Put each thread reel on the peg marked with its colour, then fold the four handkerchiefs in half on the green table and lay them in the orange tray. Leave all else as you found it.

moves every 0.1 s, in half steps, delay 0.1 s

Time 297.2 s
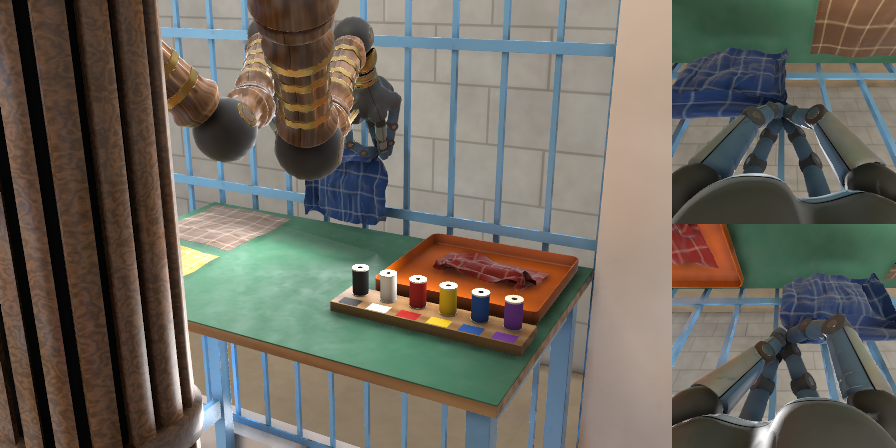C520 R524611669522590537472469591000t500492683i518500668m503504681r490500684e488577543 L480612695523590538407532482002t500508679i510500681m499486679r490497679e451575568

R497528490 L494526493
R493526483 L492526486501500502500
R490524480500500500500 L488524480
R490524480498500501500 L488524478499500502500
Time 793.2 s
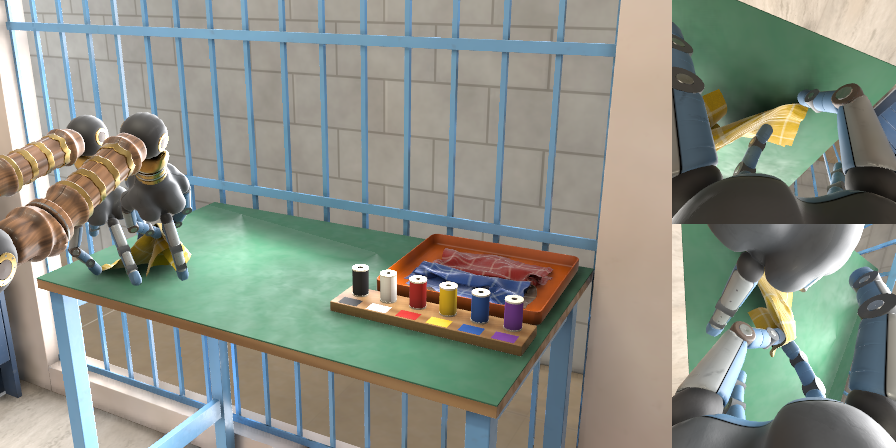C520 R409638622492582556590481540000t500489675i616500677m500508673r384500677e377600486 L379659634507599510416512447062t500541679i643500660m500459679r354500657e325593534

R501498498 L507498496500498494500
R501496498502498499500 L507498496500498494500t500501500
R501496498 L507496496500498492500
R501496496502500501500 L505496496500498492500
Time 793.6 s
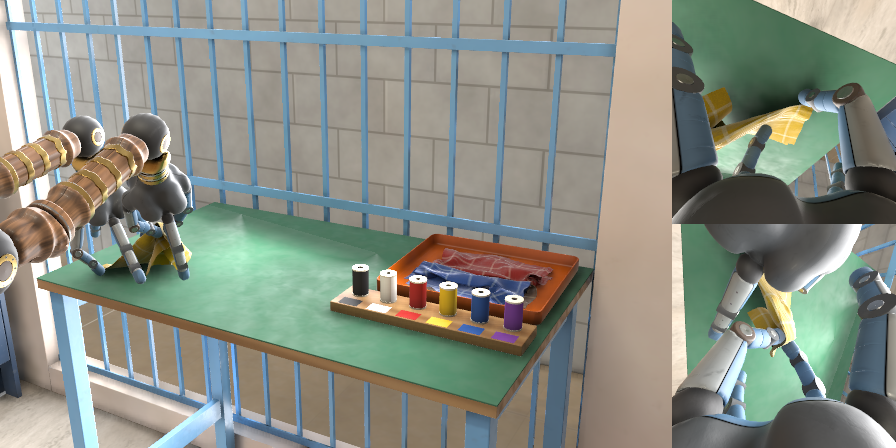C520 R410638622491582557589481541000t500489675i616500677m500508673r384500677e377600486 L381659633512599511417516446064t500542679i643500660m500458679r354500657e324593533

hold
L499498498
hold
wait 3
L499498498498500501500t500499500i503500497m500501500
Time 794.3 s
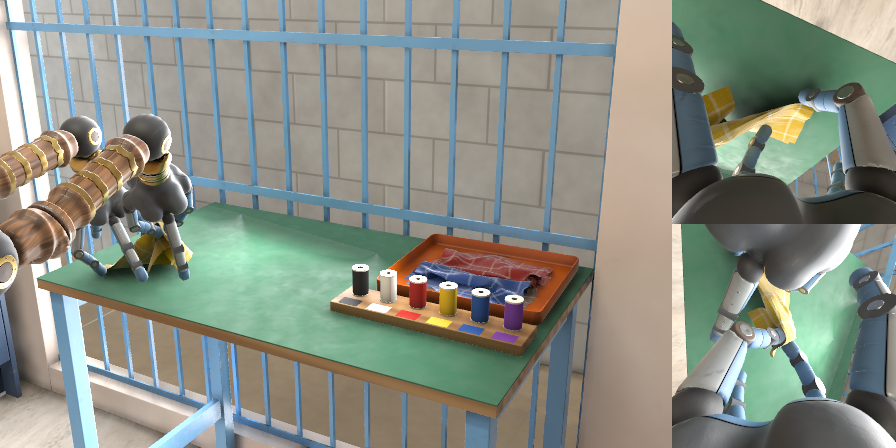C520 R410638621491581558590481540000t500489675i616500677m500508673r384500677e378600485 L382659633514598511418518446065t500542679i643500660m500458679r354500657e323594533

L501500498t500494498i502500498m500507498r502500502
L502500499t500497500i503500497m500503500r500499500
L502500499498500501500t500496499i503500497m500505499r501500501
L502500499t500489496i500500499m500515494r505500504
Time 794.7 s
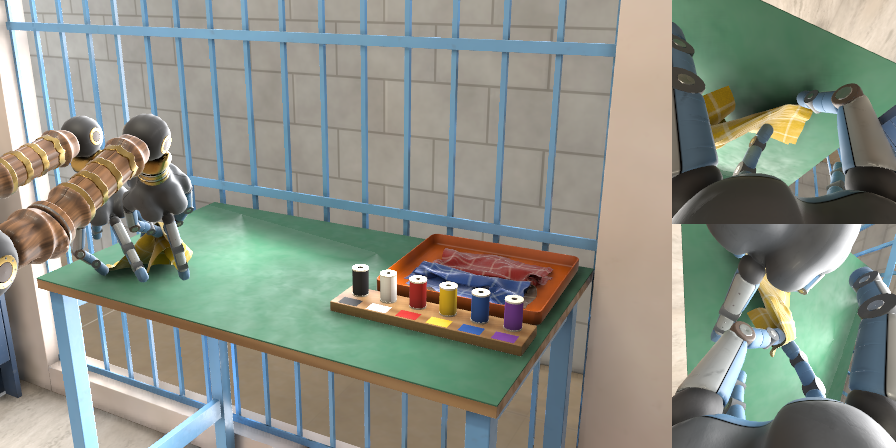C520 R410638621491581558590481540000t500489675i616500677m500508673r384500677e378600485 L382659633514599510418517445057t500538679i642500661m500462678r355500658e325593534

L502500499498500499500t500496500i504500496m500503500r499500499
L501498498t500499502m500501502
L501498498t500502501i506500495m500499501r498500498
L499500498498500501500t500490496i502500498m500514494r505500504
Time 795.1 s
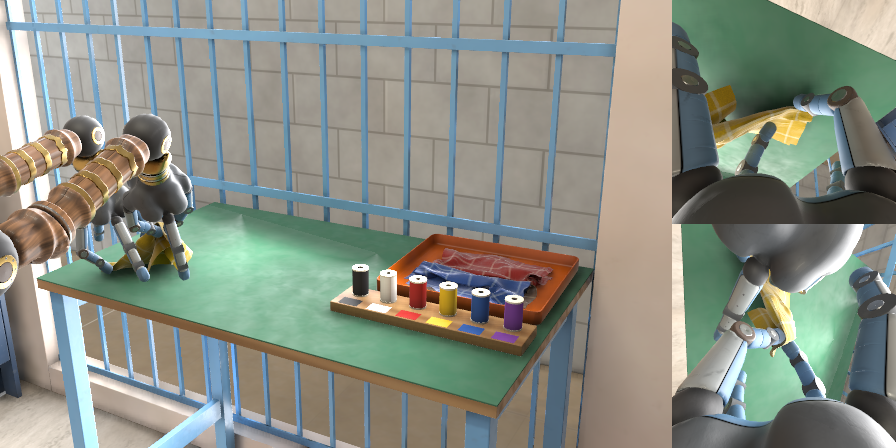C520 R410638621491581558590481540000t500489675i616500677m500508673r384500677e378600485 L383659633514599508418516445047t500534679i641500662m500467678r355500658e326592534

Lt500496500i505500496m500503501r499500500
L498500499501500502500
L495500497501500502500t500501503m500497504
L497500497499500502500t500497501m500502501
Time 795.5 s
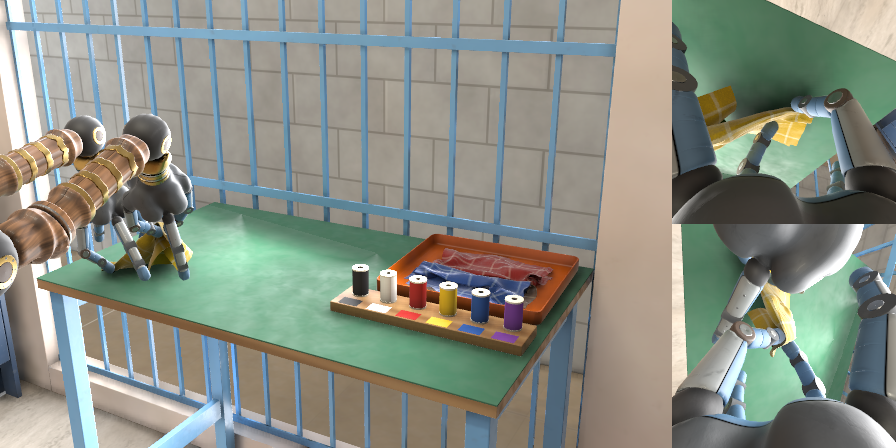C520 R410638621491581558590481540000t500489675i616500677m500508673r384500677e378600485 L383660633513599507418515445038t500529678i645500658m500471678r355500658e326592535

L498500499t500496498m500507497
L498498499t500486493i496500503m500521489r506500505
L495498497t500479488i493500506m500531481r508500506
L497500497499500502500t500480489i492500506m500528483r508500506
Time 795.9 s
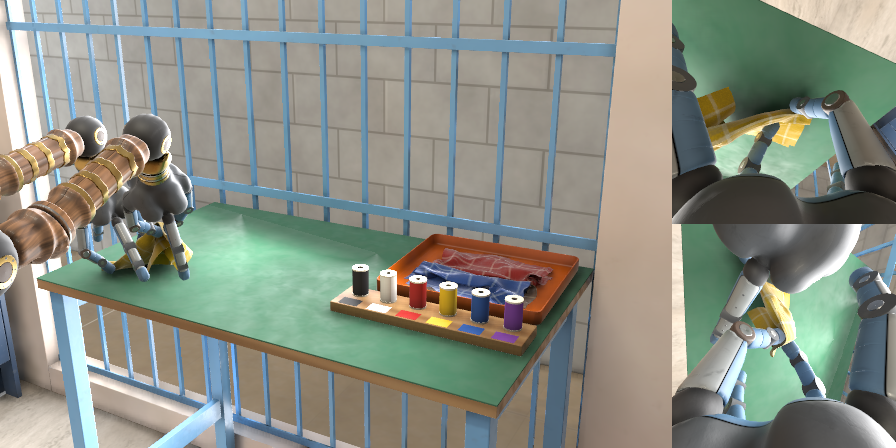C520 R410638621491581558590481540000t500489675i616500677m500508673r384500677e378600485 L382660633512599507418514445014t500519674i643500660m500485672r357500660e326592535

L498500499t500489494i492500506m500515491r508500506
L498498499i492500506r508500505
L495498497t500490494i492500505m500513492r508500505
L495500497499500502500t500487493i492500505m500515491r508500505
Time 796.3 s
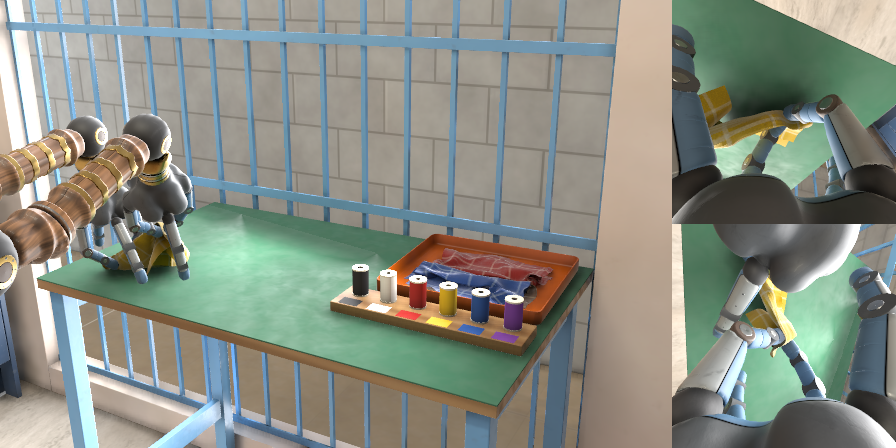C520 R410638621491581558590481540000t500489675i616500677m500508673r384500677e378600485 L382660633511599506417512445000t500513673i634500667m500495668r368500668e326592535

Lt500484492i492500505m500517491r508500505
Lt500483492i492500505r507500504
Lt500484492i491500505m500516492r508500504
Lt500480489m500521487r507500504
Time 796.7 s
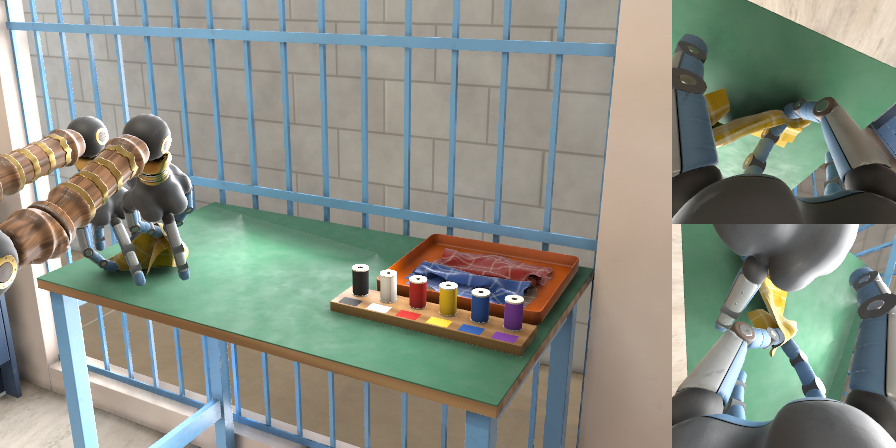C520 R410638621491581558590481540000t500489675i616500677m500508673r384500677e378600485 L381660633510599505417511445000t500513676i624500673m500495671r377500673e327591536

Lt500479487i495500502m500523485r506500503
Li496500502m500524483r504500502
Lt500478486i497500501m500525482
Lt500478485
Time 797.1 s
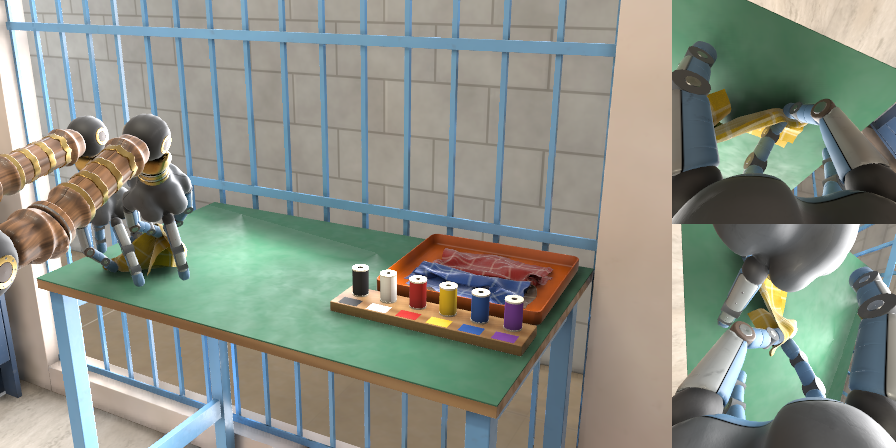C520 R410638621491581558590481540000t500489675i616500677m500508673r384500677e378600485 L381660633510599505417511445000t500512677i617500677m500494674r384500676e327591536

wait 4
L498496499
L496494501499500498500
R499498498499498498500 L496492501
L494490502499500498500
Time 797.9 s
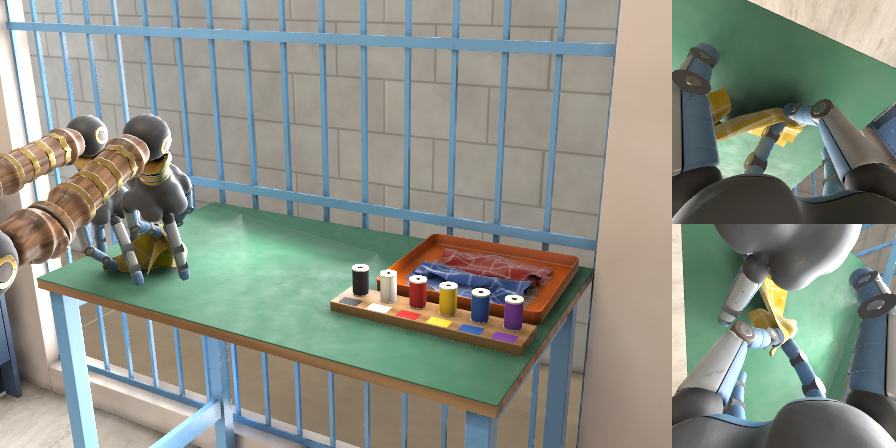C520 R410638621491581558589481541000t500489675i616500677m500508673r384500677e377600485 L381660633511599505417512445000t500512678i616500677m500494674r384500676e327591536

L493488504499500496500
R499496498499498498500 L491488506497500497500
L491486505497502497500
L491484505499502496500
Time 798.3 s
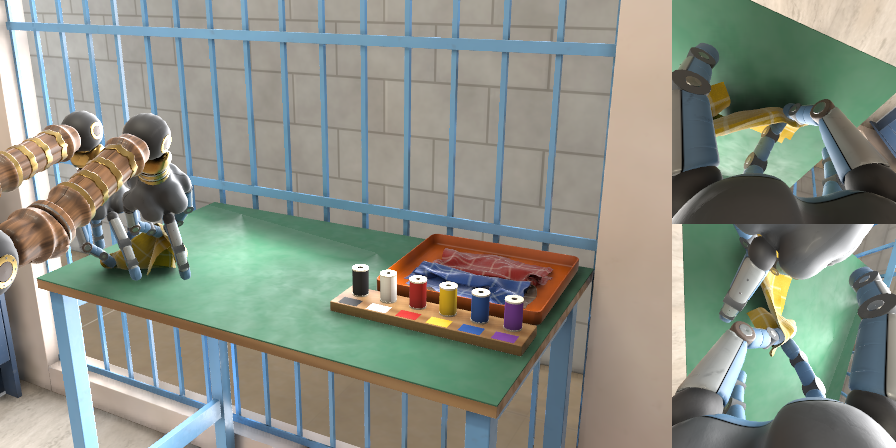C520 R410637621491581557588480542000t500489675i616500677m500508673r384500677e377600486 L380657634513599503417513445000t500512678i616500677m500494674r384500676e327591537

R499498498499498498500 L491484506499500496500
R499496498499496496500 L493482506498498494500
R500494500496496495500 L493478506
R500492500496498495500 L492476508499500496500
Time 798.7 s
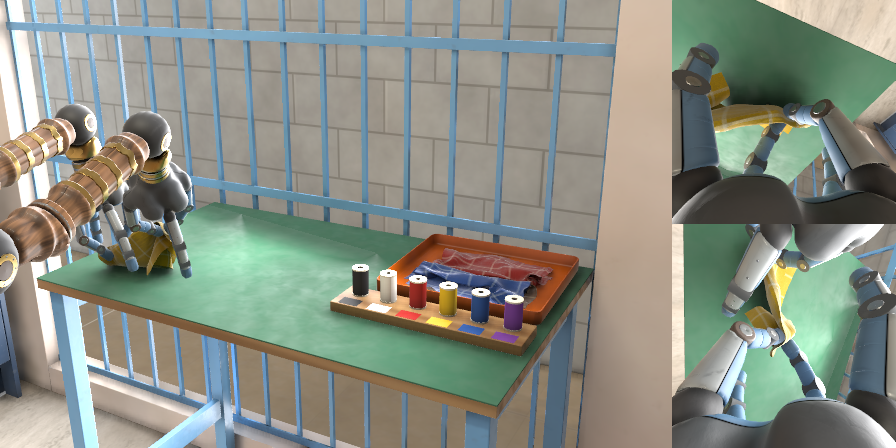C520 R410637622492583556587478544000t500489675i616500677m500508673r384500677e377600487 L378653636516599502418515445000t500512678i616500677m500494674r384500676e327591538

R498492501495498495500 L494474510499500496500
R499492502494496493500 L494474510501498496500
R499492502494496493500 L494472510501498496500
R501492502494496491500 L492472508500498494500e512492507
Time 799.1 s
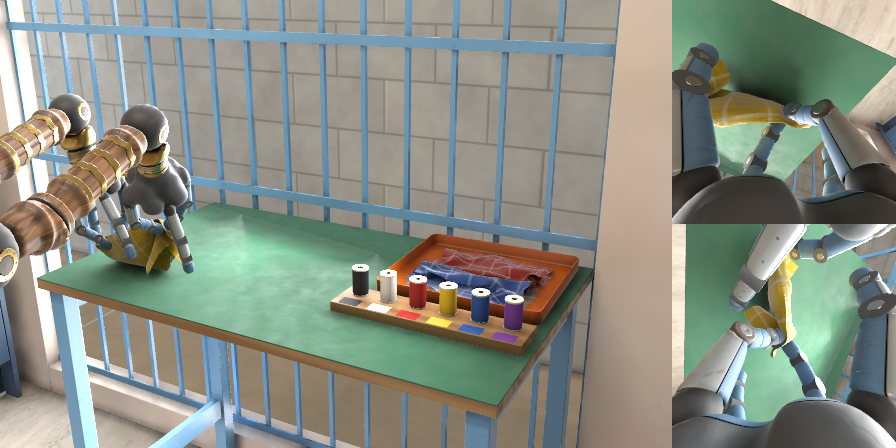C520 R410636622494585553585477547000t500489675i616500677m500508673r384500677e376599490 L377648638519598503419517444000t500512678i616500677m500494674r384500676e327590539

R501492502494496491500 L494472510500498494500
R501490502494496493500 L496472509501498496500
R501490502494496493500 L496472509501498496500
R501490502494498493500 L498474509503498495500
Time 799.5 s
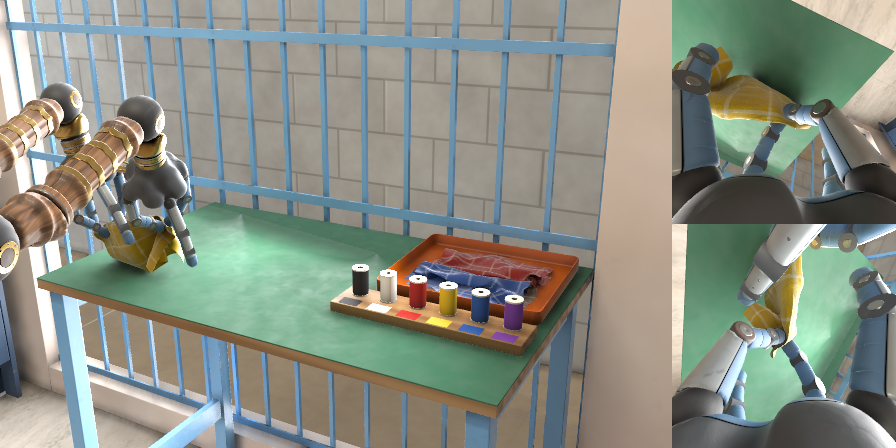C520 R410634623497587549582474551000t500489675i616500677m500508673r384500677e375597494 L376642641523597503421521443000t500512678i616500677m500494674r384500676e329589540

R501488504496498493500 L498474509503498497500
R502486506496496493500 L500474508503498497500
R504486505495496491500 L503476510505498496500
R504486505495496491500 L505476509505498496500
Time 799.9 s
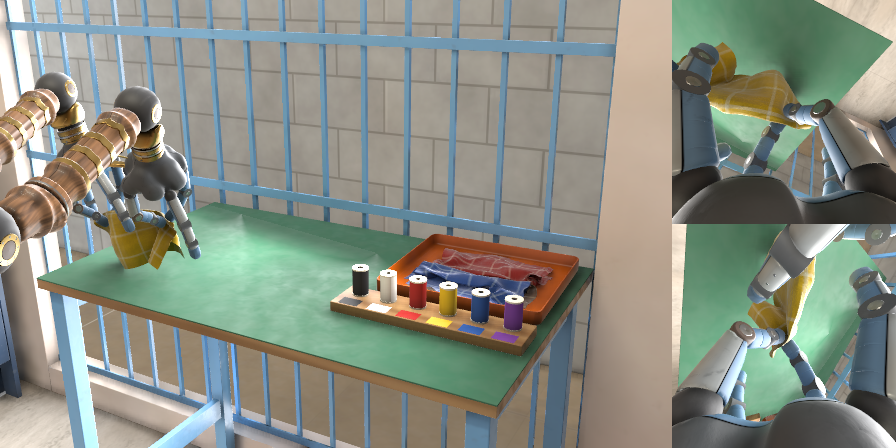C520 R411632624501589545579471554000t500489675i616500677m500508673r384500677e374596498 L376637643526596506422525442000t500512678i616500677m500494674r384500676e329589541

R504486505496498493500 L505476509505498496500
R504486507498498492500 L505476509505498496500
R504486507498496492500 L506476509505498496500
R504484507496496493500 L506476509508498498500
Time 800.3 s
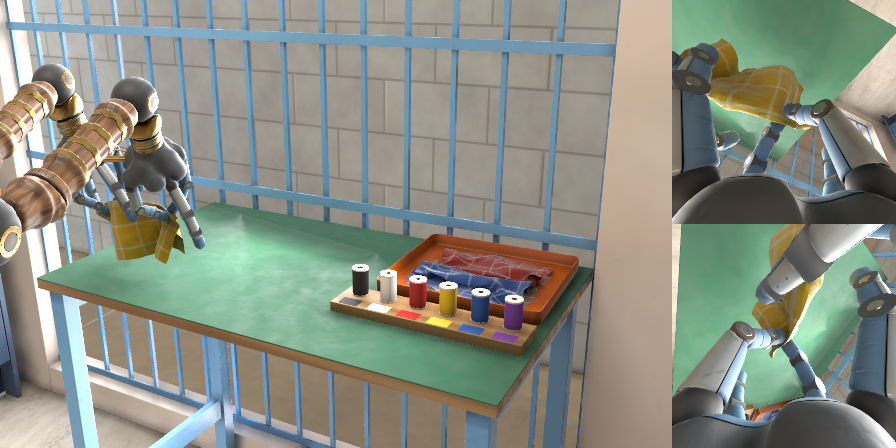C520 R412629626506590543576468557000t500489675i616500677m500508673r384500677e374594501 L377632646528595510424529442000t500512678i616500677m500494674r384500676e330588541

R506484507495498491500 L505476509508498498500
R504486505497498490500 L504478507505500496500
R501488504498496492500 L504480507503500497500
R501488504 L504482505503498497500
